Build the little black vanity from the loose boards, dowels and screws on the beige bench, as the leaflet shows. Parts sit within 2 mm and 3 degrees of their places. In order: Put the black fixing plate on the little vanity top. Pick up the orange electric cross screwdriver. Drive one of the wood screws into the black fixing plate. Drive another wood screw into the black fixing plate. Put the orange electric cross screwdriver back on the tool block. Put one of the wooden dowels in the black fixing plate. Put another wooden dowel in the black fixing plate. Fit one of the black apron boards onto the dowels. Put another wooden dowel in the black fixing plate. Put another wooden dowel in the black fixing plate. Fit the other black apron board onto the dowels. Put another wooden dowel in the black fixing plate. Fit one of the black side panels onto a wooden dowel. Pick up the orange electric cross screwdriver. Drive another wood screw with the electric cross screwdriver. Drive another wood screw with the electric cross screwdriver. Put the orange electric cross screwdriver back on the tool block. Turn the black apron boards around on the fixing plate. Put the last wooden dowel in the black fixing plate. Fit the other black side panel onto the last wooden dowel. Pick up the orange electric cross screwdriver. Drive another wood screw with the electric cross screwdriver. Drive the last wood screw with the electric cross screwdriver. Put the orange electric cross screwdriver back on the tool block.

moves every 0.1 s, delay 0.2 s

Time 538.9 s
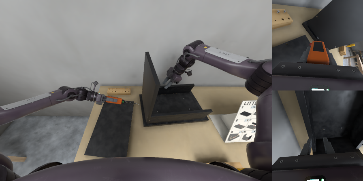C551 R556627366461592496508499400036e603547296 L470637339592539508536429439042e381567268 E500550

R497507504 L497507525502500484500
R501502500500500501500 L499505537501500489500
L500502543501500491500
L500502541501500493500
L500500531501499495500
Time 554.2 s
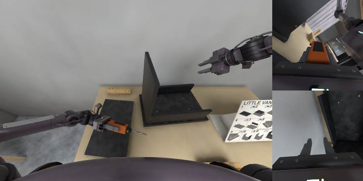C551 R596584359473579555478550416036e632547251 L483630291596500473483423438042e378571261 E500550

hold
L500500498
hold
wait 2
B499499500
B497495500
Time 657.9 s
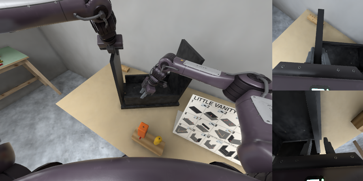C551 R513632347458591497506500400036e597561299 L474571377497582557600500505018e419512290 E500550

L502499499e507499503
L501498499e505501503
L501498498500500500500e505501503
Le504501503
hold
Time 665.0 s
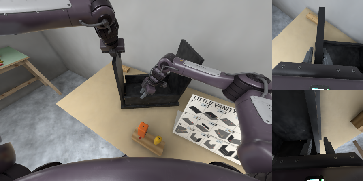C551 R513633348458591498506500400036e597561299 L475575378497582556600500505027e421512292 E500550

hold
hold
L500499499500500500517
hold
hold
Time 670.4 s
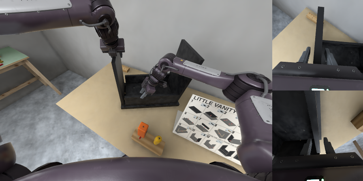C551 R513632348458591498506500400036e597561299 L475575378497583556600500505040e421512292 E500550

hold
hold
L500500498
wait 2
L500499498
L500498498
L500497498
L500495498
L500494498
L500493498
L500492497
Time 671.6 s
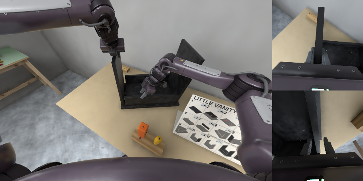C551 R513632348458591497506500400036e597561299 L475575378497583556600500505018e421512291 E500550

hold
L501494497
L500496497
L500498497
L500500497
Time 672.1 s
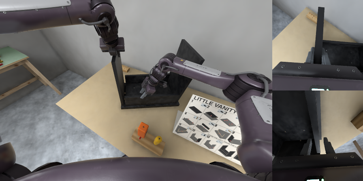C551 R513632347458591498506500400036e597561299 L475574378497583556600500505018e421511291 E500550

L500500497
L500500497
L500500498500500500510
L500500498500500500509
hold
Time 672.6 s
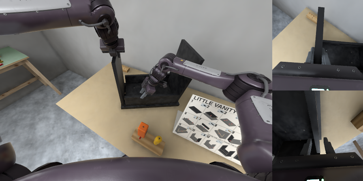C551 R513632348458591498506500400036e597561299 L475575378497583556600500505018e421512291 E500550

hold
hold
hold
hold
hold
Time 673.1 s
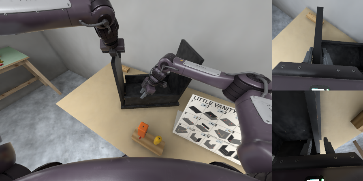C551 R513633348458591498506500400036e597561299 L475575378497583556600500505027e421512292 E500550

hold
hold
L500500499500500500517
hold
hold
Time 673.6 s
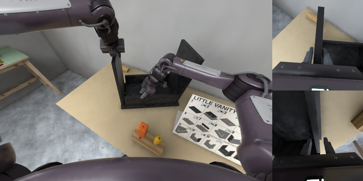C551 R513632348458591498506500400036e597561299 L475575378497583556600500505027e421512292 E500550

L499499498
hold
hold
hold
hold
hold
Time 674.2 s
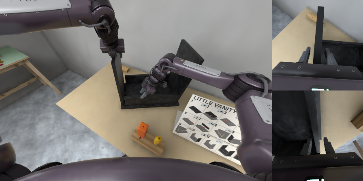C551 R513632348458591498506500400036e597561299 L475575378497583556600500505044e421512292 E500550

hold
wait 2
L500494499
L500488499
L500479498e506492496
L500472498e508488494
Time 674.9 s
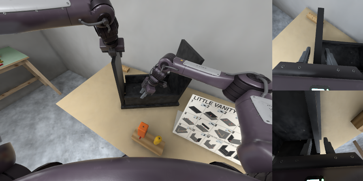C551 R513632348458591498506500400036e597561299 L475573378497583556600500505044e421512291 E500550

L500469498e511484491
L498469497499498499466e511484490
L490474495497494496500e506488491
L481481492494490493500e501490491
L469490489491485489500e494495492
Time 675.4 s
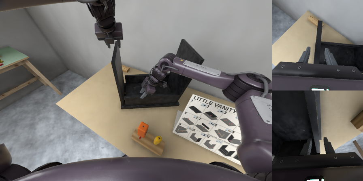C551 R513632348458591498506500400036e597561299 L474558377497583555600499508044e424504287 E500550

R499500499 L460496485488480486500e490498492
R499503499 L457499483486478485500e489498491
R499506499 L458501483486478485500e490499493
R500513498 L465506486487479485500e490504498
R500518498 L473514489488480486500e491507502
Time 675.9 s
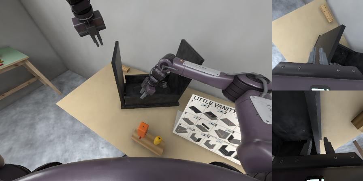C551 R513634348458591498506500400036e597561299 L455555371502593536589481543010e419501280 E500550

R500519499 L486528494490483489500e491513508
R500517499 L497540498491486491500e490520514
R500511499 L505547500492488492500e491524518
R500506499500500500464 L509550502493488492500e492526518
L511551502493488492500
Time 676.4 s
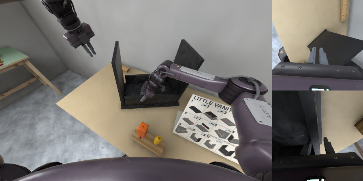C551 R513643348458591497506500400036e596565299 L446569368515597519564476573010e412506281 E500550

L510550502493488492500
L510551503494488492500
L510551503494489492500
R500501496500500500500 L510550502493489492500
R499503496 L511550501493488491500
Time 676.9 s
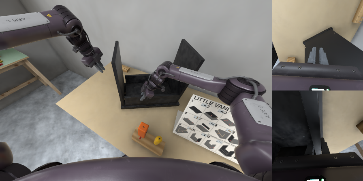C551 R513644348458591498505500400018e596565299 L452598369526596510542479588010e407521289 E500550

R498506496 L511550502494488491500
R497508496 L510550503494489492500e507531514
R496510495 L509551504493489492500
R496512495 L510551504493488492500
L509551505494488492500
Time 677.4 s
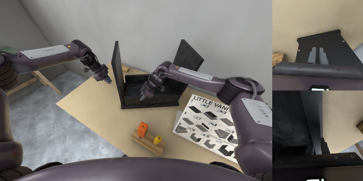C551 R513644349458591498505500400018e595566300 L457627372540592504518487598010e406539297 E500550

L509549505494489492490
L510543504495491493500
L510536503496493495500
L511527501498495497500
L511519500
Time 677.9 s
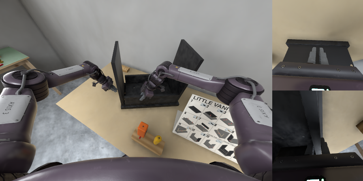C551 R512644349458591498505500400018e594566300 L463653375551586503497499600010e413559303 E500550

L508512500
L505507500
hold
L499500500
hold
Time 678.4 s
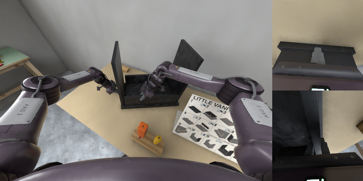C551 R512644349458591498505500400018e594566301 L468662375553585503494500600000e418567304 E500550

hold
hold
hold
L499500500
L498501500
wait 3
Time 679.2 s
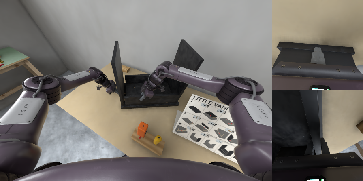C551 R512644349458591498505500400018e594566301 L467662376553585503494500600000e418567304 E500550

L497497499
L493495499
L489491499
L487486498500500500540
L488476499500500500540
L491467499499500500540
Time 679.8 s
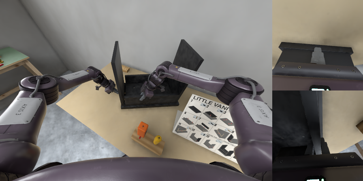C551 R512644349458591498505500400018e594566301 L465660375553585503494500600000e416566304 E500550

L495458499499500500540e492475498
L498452499500500500540e491472496
L499449499500500500526e493473496
L499448499e496476497
L500448500e499476498
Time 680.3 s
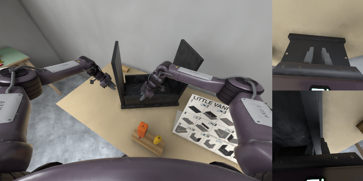C551 R512644349458591498505500400018e594566301 L461640375552585503494500600032e409554301 E500550

L499448500e501473497
L500449499
L499449499
L500448499
L499448500
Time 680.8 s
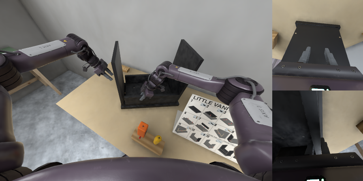C551 R512644349458591498505500400018e594566301 L461611375552585503494500600043e407539298 E500550

L499448500
L499448499
L499448499
L500449499e527468497
L500452499501501500500e531467496
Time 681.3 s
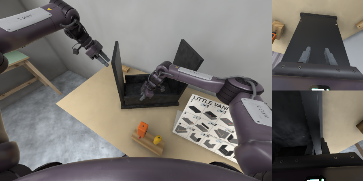C551 R512644349458591498505500400018e594566301 L461582375552585503494500600043e412525296 E500550

L499455499502503501500e535473497
L501466499504508505500e535478497
L503478500507513509500e530482496
L504491500510517512500e523487496
L505499500513520514500e518491496
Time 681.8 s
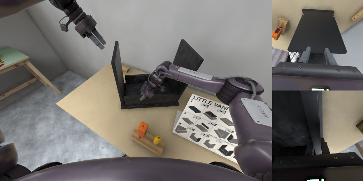C551 R512644349458591498505500400018e594566301 L461557375549587503500496600043e428509293 E500550

L505502500514522515500
L505502500514523516500
L505502501514522516500
L506501502514522515500e506495497
L505501502513522515500e503499500
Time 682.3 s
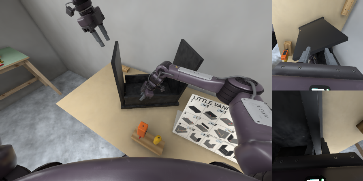C551 R512644349458591498505500400018e594566301 L465554376527596510541479589043e436501288 E500550

L505501502513522515500e499498498
L506499502514522515500e496496494
L506499502514522515500e494496494
L506499502514522516500e493498496
L507499503514522515500e491500498
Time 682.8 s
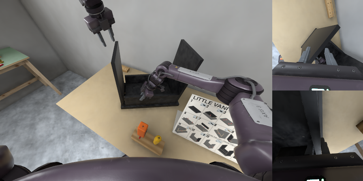C551 R512644349458591498505500400018e594566301 L469555377507595529580477556043e436498285 E500550

L507499503513521514500e492499497
L506499502512519513500e492500497
L504499501509514510500e492502500
L502499501506509506500e495503502
L500500501502505503500
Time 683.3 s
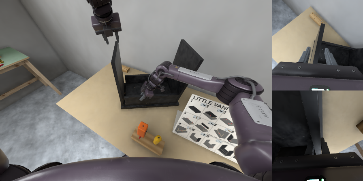C551 R512644349458591498505500400018e594566301 L474554379497585552599495514043e430497282 E500550

L499500500
hold
hold
hold
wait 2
L497501500
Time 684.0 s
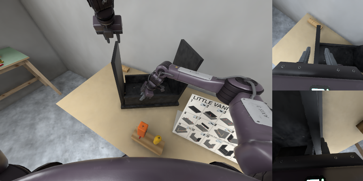C551 R512644349458591498505500400018e594566301 L475554379497583556600500505043e429497282 E500550

hold
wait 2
L498503500
L498506500501500500500
L498511500
L498516499
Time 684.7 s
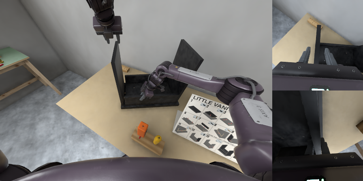C551 R512644349458591498505500400018e594566301 L475555379497582557600500505043e428498282 E500550

L498520499500500499500
L498521500
L498522500
L498523499
L499520499
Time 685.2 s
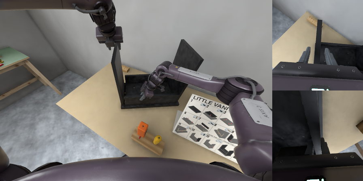C551 R512644349458591498505500400018e594566301 L474564379497582557600499505043e426501284 E500550

L499517500
L498511500
L498506499
L498503499
hold
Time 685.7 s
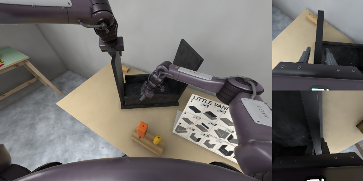C551 R512644349458591498505500400018e594566301 L475573379497582557600499505043e424504287 E500550

hold
L498500500500500500460
L498500500500500500460
L498500500500500500460
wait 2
L498500499500500500466
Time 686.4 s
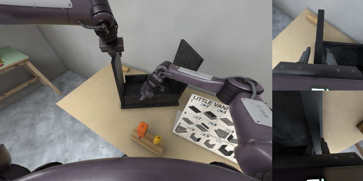C551 R512644349458591498505500400018e594566301 L474574379497582557600500505041e424504287 E500550

hold
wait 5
L498499499
L497498499
L496496499
L496494499
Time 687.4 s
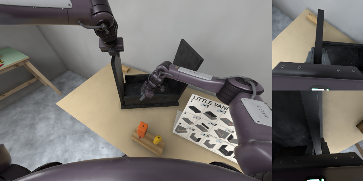C551 R512644349458591498505500400018e594566301 L474574379497582557600500505018e424504287 E500550

L497492498e504495498
L499490498
L501490498
hold
L499492498
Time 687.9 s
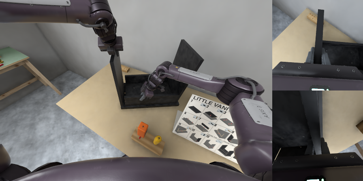C551 R512644349458591498505500400018e594566300 L474572378497583556600500505018e424503286 E500550

hold
hold
hold
L499498499501500500500
L499499499
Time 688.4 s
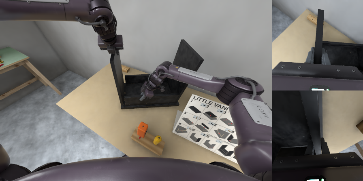C551 R512644349458591498505500400018e594566300 L474571378497582557600500505018e424502285 E500550

L500500498
L501501498
L501500499
L500499499501499500500
hold
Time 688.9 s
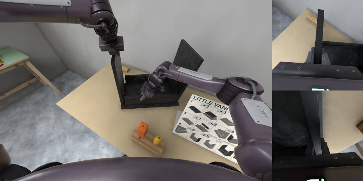C551 R512644349458591498505500400018e594566300 L475573378497582557600500505018e424503286 E500550

hold
hold
hold
hold
hold
L498498499
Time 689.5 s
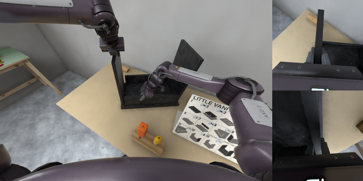C551 R512644349458591498505500400018e594566300 L475573378496582558600500506018e425503286 E500550

L498499499
L498500498
L499501498
L499501498
L499504499500500499510
L498504499500500499509
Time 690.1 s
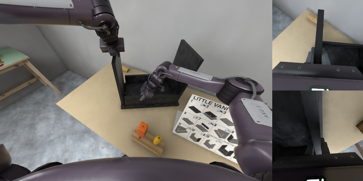C551 R512644349458591498505500400018e594566300 L475574379496582558600500506018e425503287 E500550

hold
L499504498
hold
hold
hold
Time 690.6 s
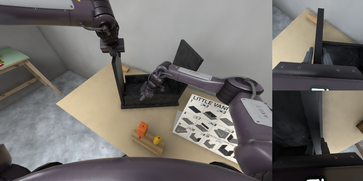C551 R512644349458591498505500400018e594566301 L475575379497582558600500506027e425504287 E500550

hold
hold
hold
hold
hold
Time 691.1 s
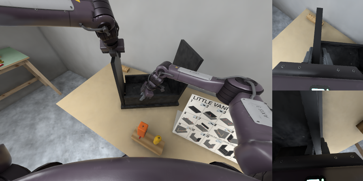C551 R512644349458591498505500400018e594566301 L475575379497582558600499506027e425504287 E500550

L498500500500500500517
hold
hold
hold
hold
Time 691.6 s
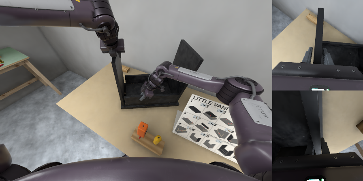C551 R512644349458591498505500400018e594566301 L475575379497582558600500506038e425504287 E500550

hold
hold
hold
hold
hold
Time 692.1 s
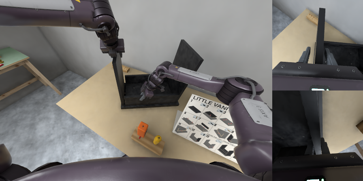C551 R512644349458591498505500400018e594566301 L475575379497582558600500506044e425504287 E500550

hold
hold
L498500499500500500460
L498500499500500500460
L498500500500500500460
